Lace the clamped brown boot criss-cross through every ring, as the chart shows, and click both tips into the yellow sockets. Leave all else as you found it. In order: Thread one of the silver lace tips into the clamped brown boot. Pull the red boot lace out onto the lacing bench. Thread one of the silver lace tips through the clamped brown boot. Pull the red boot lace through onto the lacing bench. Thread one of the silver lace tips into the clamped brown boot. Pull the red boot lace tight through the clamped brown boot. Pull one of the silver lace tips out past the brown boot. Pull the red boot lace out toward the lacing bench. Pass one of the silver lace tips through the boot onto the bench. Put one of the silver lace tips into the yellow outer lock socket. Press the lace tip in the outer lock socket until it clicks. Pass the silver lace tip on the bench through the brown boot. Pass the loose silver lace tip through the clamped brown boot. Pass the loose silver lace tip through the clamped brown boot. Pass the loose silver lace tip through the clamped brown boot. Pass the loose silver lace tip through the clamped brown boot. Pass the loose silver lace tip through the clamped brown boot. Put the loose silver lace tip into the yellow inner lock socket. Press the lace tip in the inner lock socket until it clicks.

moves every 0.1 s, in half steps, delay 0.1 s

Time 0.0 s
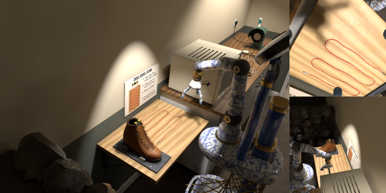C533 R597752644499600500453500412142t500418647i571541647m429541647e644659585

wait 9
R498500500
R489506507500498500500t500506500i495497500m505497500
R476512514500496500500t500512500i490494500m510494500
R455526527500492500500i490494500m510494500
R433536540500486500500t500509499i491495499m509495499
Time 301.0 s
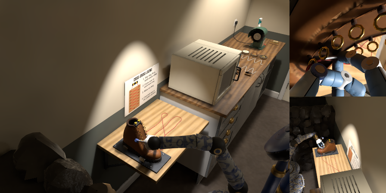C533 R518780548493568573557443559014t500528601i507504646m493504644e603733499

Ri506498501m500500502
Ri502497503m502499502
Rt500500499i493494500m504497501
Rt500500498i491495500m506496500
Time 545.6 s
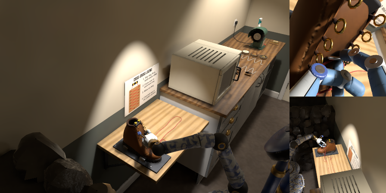C533 R511771553472542586587474542018t500528602i511506646m491506647e608731505

R498500500t500500497m503496498
Ri499500500m501497498
Ri498500500m498498498
Rm495499499
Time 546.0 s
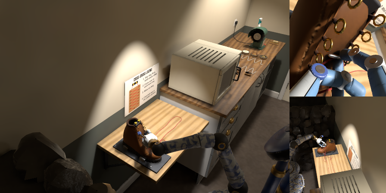C533 R511771553472542586587474542017t500528599i511506647m492505646e608731505

Rt500500501i497500500m494501500
Ri497500500m493503502
Rt500500502m494504503
Ri499499499m499503502
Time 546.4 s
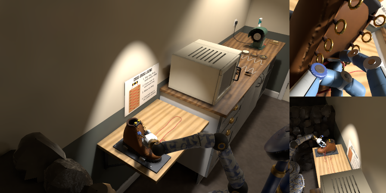C533 R511771553472542586587474542020t500528600i509506647m487506646e608731505

Rt500499498i501498499m505501501
Ri504498499m507500500
Ri504499500m507500500
Ri505500501m508497498
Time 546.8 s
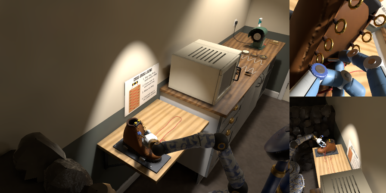C533 R511771553472542586587474542018t500527599i509505646m490508648e608731505

Ri504501502m506495497
Rt500500501i503502502m504493496
Rt500501501i501503502m498494498
Rt500501502i498503502m493497500
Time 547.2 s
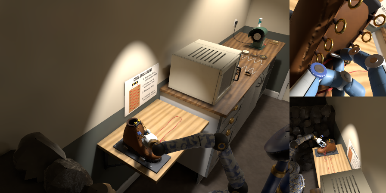C533 R511771553472542586587474542016t500527599i513506647m494504646e608731505

Rt500501502i495502501m492499500
Ri496499499m492500501
Rt500499498i498498498m491504502
Rt500499498i501497498m492507504
